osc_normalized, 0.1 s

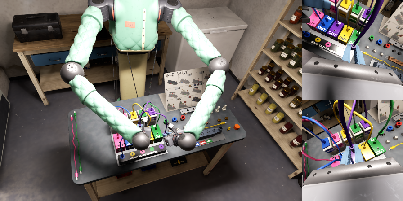R 789 -23 216, -80 6 -60, 8 100 0, 13. L 847 123 201, -64 -31 -70, -43 90 0, 13. Base. Camera 1426 -117 1210, -64 14 -76, 13 99 8

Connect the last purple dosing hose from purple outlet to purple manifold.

[-0.001, 0.000, -0.094, 0.000, 0.000, 0.000, 1.00, -0.002, -0.002, -0.106, 0.000, 0.000, 0.000, 1.00, 0.000, 0.000, 0.000]
